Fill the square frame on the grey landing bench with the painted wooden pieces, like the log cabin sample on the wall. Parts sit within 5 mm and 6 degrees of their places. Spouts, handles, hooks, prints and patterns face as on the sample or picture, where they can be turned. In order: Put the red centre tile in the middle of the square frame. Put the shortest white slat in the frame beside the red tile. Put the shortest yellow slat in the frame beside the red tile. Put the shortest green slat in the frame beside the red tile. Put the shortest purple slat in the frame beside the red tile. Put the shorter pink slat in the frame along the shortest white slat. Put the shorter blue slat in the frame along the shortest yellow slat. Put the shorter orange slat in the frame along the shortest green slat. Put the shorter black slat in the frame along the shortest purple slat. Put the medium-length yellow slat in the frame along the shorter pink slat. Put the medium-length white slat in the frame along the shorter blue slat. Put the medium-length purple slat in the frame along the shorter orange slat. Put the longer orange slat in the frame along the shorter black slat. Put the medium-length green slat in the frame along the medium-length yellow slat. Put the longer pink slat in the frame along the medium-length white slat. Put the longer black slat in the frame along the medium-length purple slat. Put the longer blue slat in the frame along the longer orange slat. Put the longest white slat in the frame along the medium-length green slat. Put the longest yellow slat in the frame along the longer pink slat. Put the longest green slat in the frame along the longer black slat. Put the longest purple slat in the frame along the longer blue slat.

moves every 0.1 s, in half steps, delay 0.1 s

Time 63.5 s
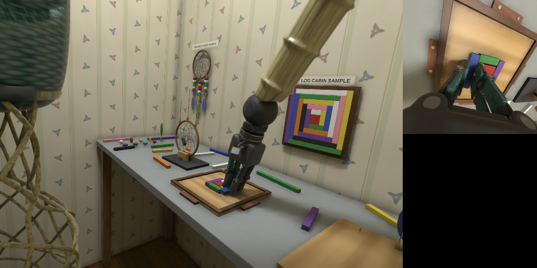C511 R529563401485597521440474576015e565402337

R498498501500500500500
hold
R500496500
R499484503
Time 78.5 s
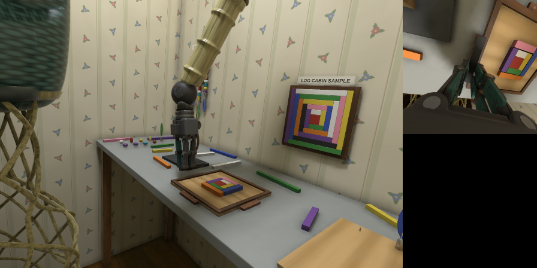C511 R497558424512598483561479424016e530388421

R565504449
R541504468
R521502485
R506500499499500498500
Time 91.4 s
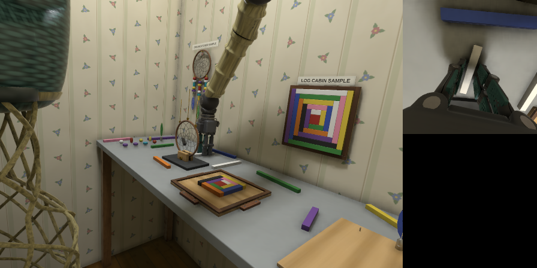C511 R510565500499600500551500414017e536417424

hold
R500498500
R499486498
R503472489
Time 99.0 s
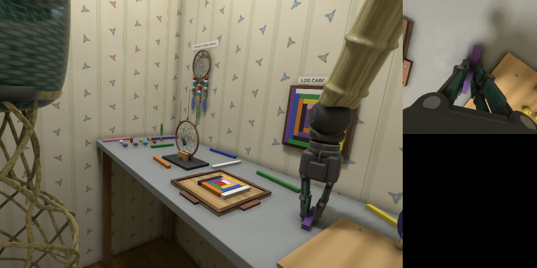C511 R573563374500600499578500437015e562400316

R463478513502520499500e495482503
R446480519502534496500e496484500
R436478525504544495500e496494486
R429482525507552496500e497516460
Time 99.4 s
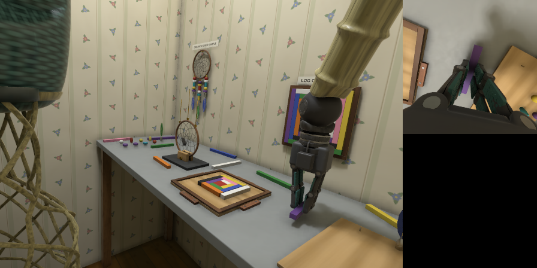C511 R564559377502600501564500423015e561397315

R425486527510560496500e496542439
R424490525510564496500e495564426
R425492527511564495500e493582423
R425494527512566497500e491588428
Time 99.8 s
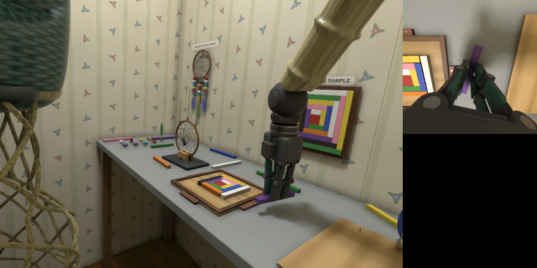C511 R549556383506600505525504403015e560409301

R429494525513566499500
R431496526513564499500
R431498526515562498500
R430500527514560501500
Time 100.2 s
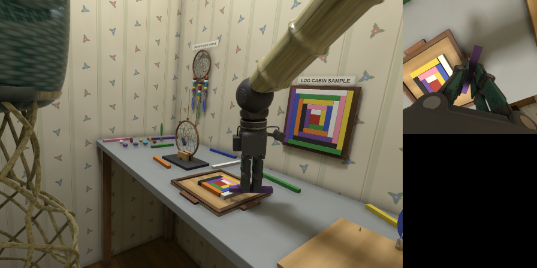C511 R534555388513599510478513403015e560422297

R427502526515560502500
R425504527515558502500
R423508528515554502500
R430510524513546502500
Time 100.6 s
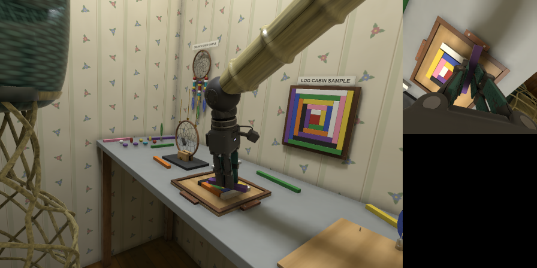C511 R518555394518597515439523424015e564427310

R448514518510532501500
R468512513508518502500
R486508504504508502500
hold
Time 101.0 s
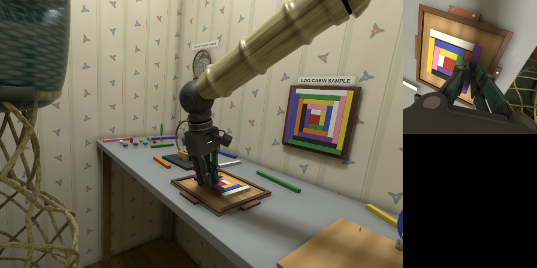C511 R508558397520596517425527440015e566431320

R500500500
hold
R500502500
R500508500
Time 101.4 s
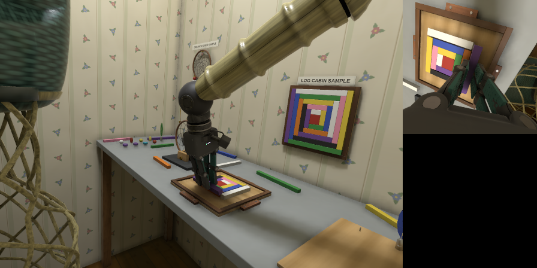C511 R508558397520596517424527440015e566431320

R501514502
R502514503
R502510503
R502508503
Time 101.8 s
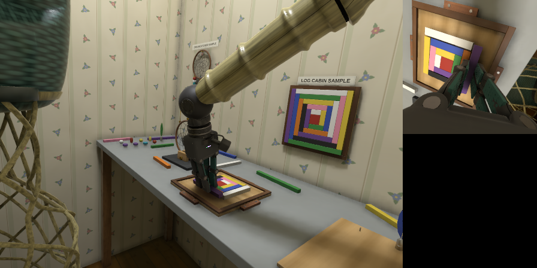C511 R509561398520596517425527440015e566432322

R501506502
hold
R500500500500500500513
hold
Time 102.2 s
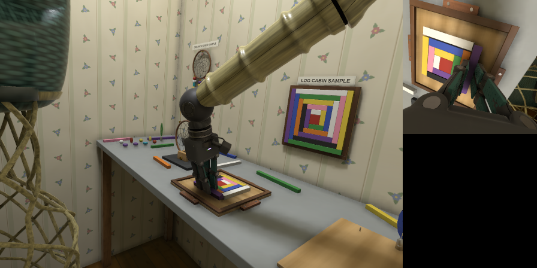C511 R509562398520596517424527440015e567433323

hold
hold
hold
hold
hold
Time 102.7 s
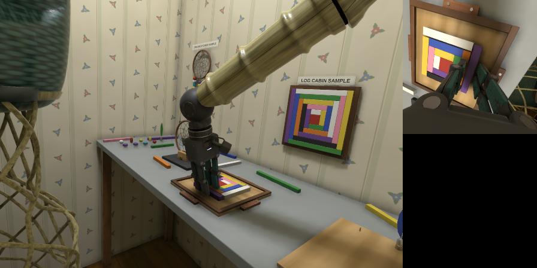C511 R509562398520596517424527440029e567433323

hold
R498496501
R498484504
R486474520498502501500
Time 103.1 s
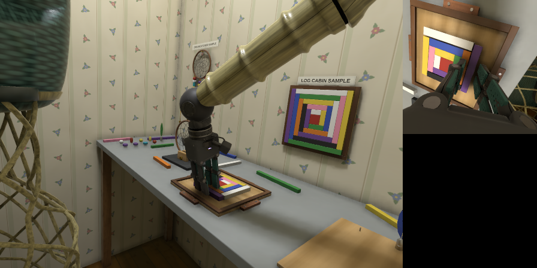C511 R509561398520596517424526440029e567432322

R460472557496502505500e509490588
R437476592495502508500e508494643
R428482609494502509500e499496664
R426486609492502510500e486498665
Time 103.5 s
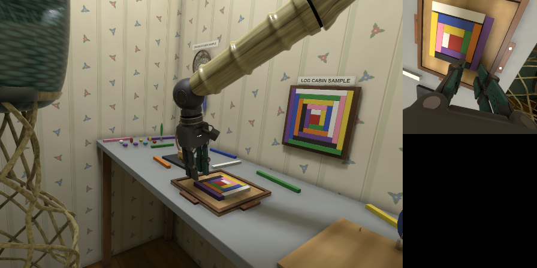C511 R498556415516598514422521441029e568430348

R423492608491502512500e478500656
R426496609491504512500e471502644
R425500611491504512500e465506634
R424504610491502512500
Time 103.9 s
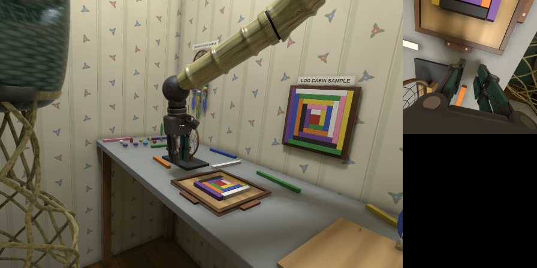C511 R481555439508600506419510442029e561431381

R428508605493502511500
R436514595495502510500e457520594
R454518570497502507500e467526565
R473520540e481524535
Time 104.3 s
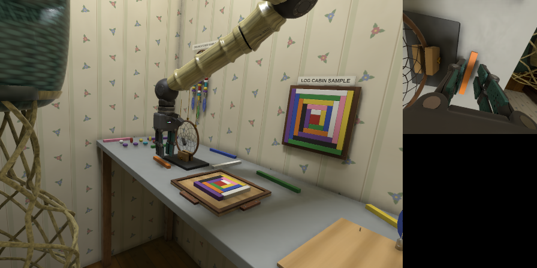C511 R468557457501600501418501442029e553433400

R489512516501500502500e492510514
hold
hold
hold
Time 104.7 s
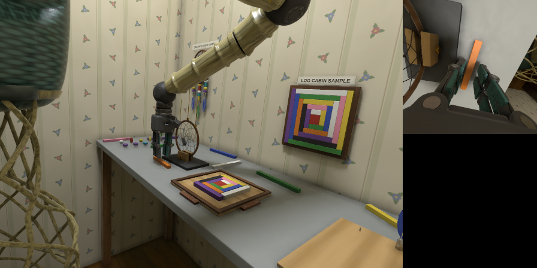C511 R466559461500600501418501442029e550436405

hold
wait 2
R502500499
hold
hold
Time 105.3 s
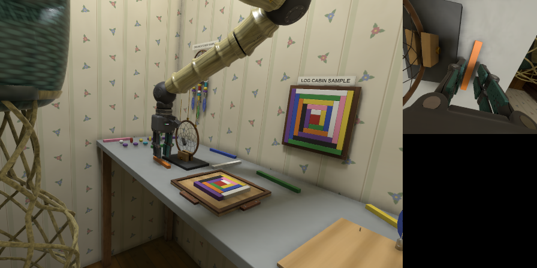C511 R466559461500600501418501442029e550436405

hold
R497508499
R497516499
R498520501
R500518500
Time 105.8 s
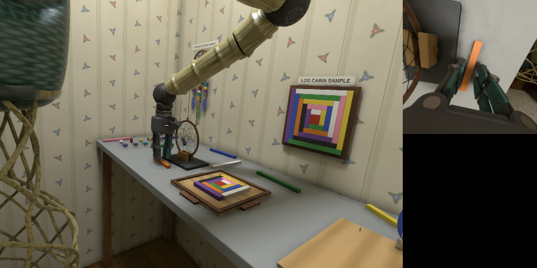C511 R466562461500600501418501442029e550437406

R500514500
R500510500
R500506500
R500504500500500500471
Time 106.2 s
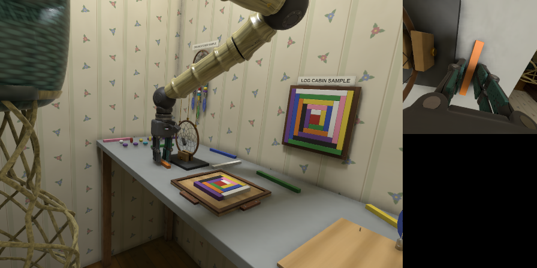C511 R466564461500600501418501443029e549439406

hold
hold
hold
R499496498
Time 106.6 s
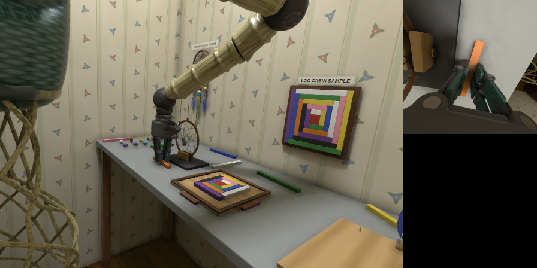C511 R466565461500600501418501443015e549439406

R501484497e507498489
R507472493500494500500e509484485
R533468470496470498500e518456472
R559466450492444495500e524438462
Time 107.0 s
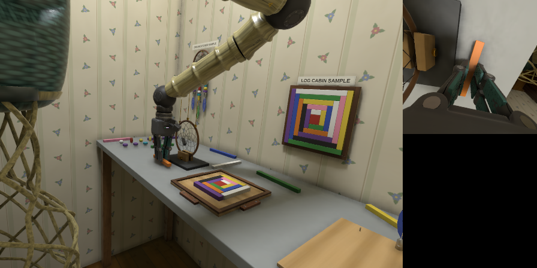C511 R468561459500600501421501439015e552434403

R567474440488432496500
R563482443488432496500e512446469
R559488450486432497500e511452472
R557492451485430498500e509454476
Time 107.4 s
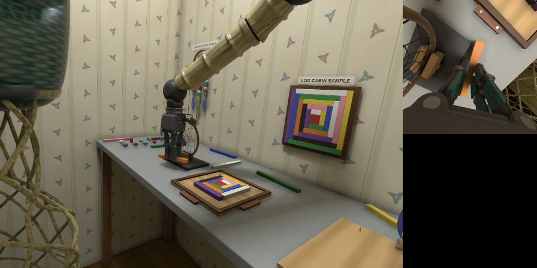C511 R482556447504600495459497409015e556422394

R557494451485430498500e504454484
R556496450484430500500e503460482
R558498448482430502500e503462482
R559500447482432502500e505464478
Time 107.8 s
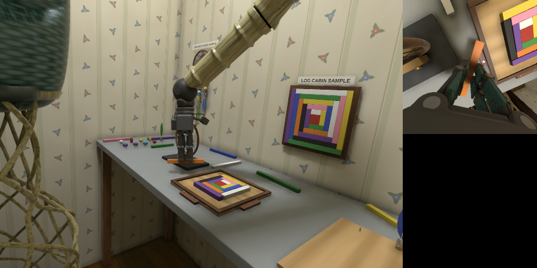C511 R494555436509599487510486402015e557414389

R562504448483434503500e504470479
R559508447483440503500e505476478
R547512457488456503500e502486487
R529514475491474501500e503498493
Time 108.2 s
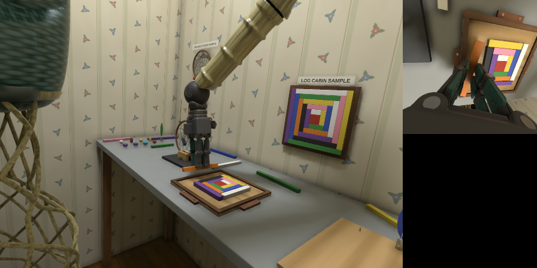C511 R507556425514597481553477419015e558408385

R514510489496488500500e500504500
hold
hold
R498500501
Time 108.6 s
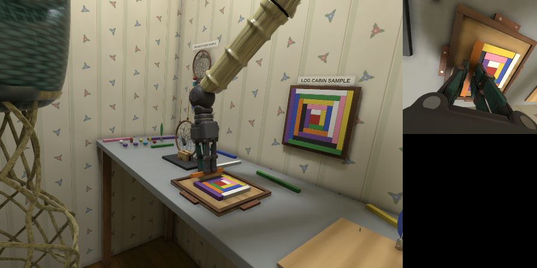C511 R510558423515597480560475424015e558409384

hold
hold
R498500501
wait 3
R500508500499498498500
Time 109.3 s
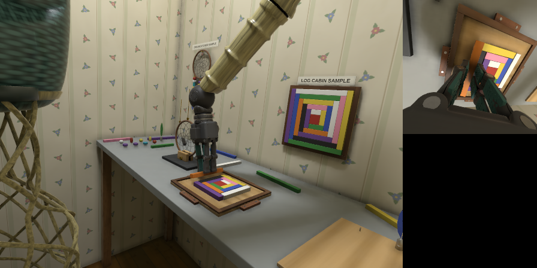C511 R509558423515597480560475424015e558409385

R499514498
R501514497
R502510496
R502508496
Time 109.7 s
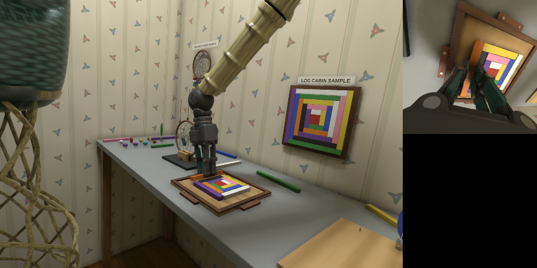C511 R510561422516597479560474425015e558411387

R501508497
hold
R500502500500500500513
hold
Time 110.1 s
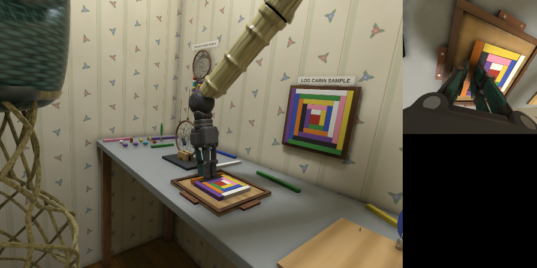C511 R510562422516597479560474425015e558412387

hold
hold
R498496501
R496486500
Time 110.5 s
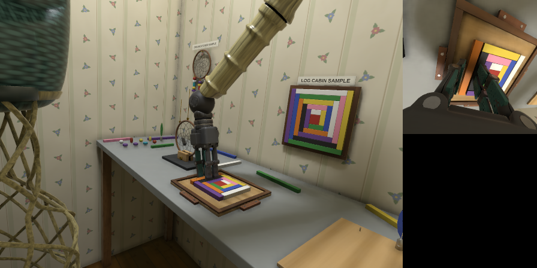C511 R510562422516597479560474425029e558411387

R486474504e500486496
R444466523503500501500e489490523
R401462544504500502500e472494562
R382466556502500503500e465498580
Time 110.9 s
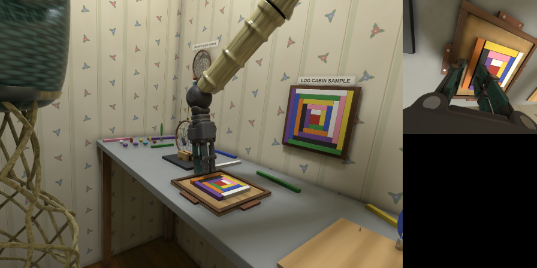C511 R502557425515597481560476424029e555409392

R383472562505500504500e459504583
R392482568506500506500e457510583
R400492578507500507500e452514583
R412502594507500507500e452522579
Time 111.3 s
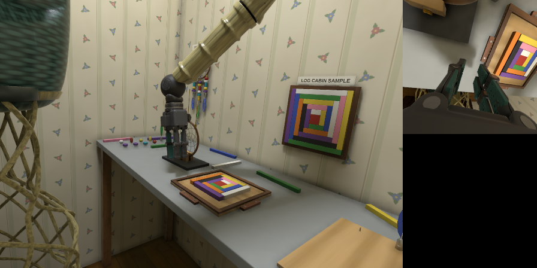C511 R478551439512598484561480423029e545411411

R425508604507498507500e454526570
R441512614509498506500e459530560
R455516621510500508500e463534551
R468518625510500508500e466532544
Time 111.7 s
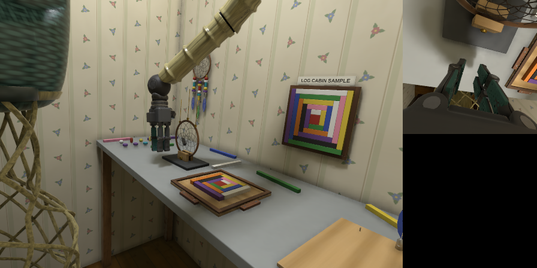C511 R463553462508599489563487423029e535417425

R477516627509498506500e467528541
R485514629509498506500e466530540
R488514629509500506500e466536537
R493512631509500506500e465538535
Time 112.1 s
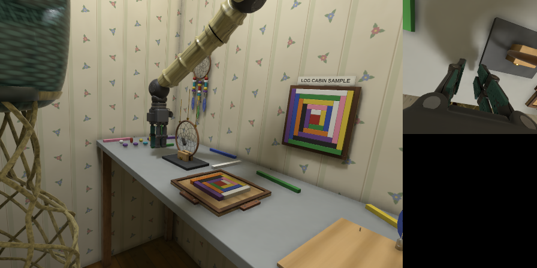C511 R458556485503600493564493423029e529422432

R496512631509500504500
R498508628508500502500e459538537
R498506616507498503500
R502506588
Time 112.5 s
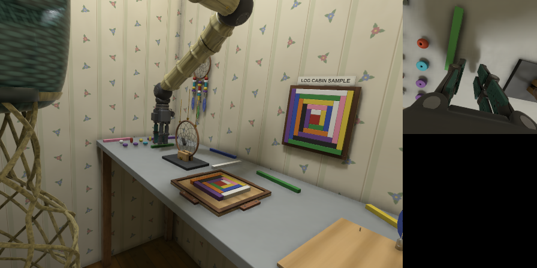C511 R456558516499600498564499423029e518432442

R504506556
R503502528
hold
hold
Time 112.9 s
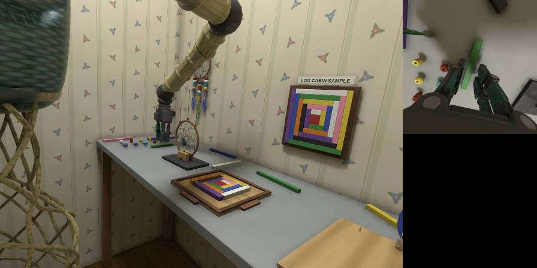C511 R456559527499600499564500423029e514435445

hold
hold
hold
R502508499
R502516499e502516496
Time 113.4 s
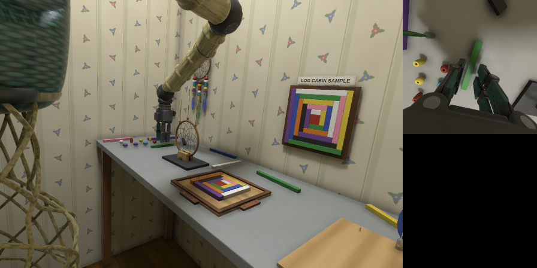C511 R456559527499600500564500423029e514435445

R500522500
R501522502
R500518500
R500510500
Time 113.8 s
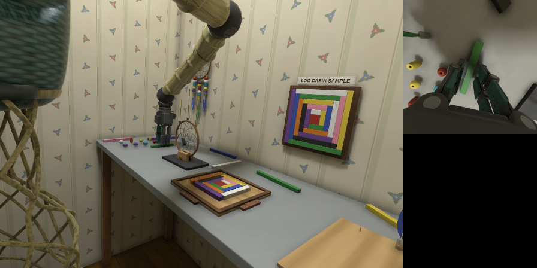C511 R456564527499600499564500423029e514439445

hold
R499502498500502500471
hold
hold
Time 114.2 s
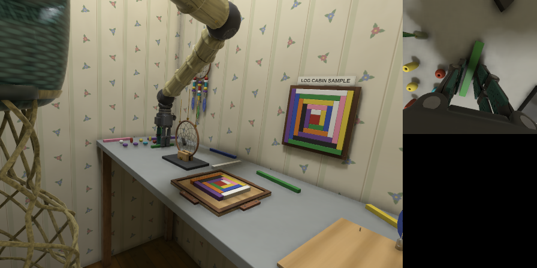C511 R457565526499600499563500423016e514439445

hold
R500496500
R502486499
R511476491500502500500
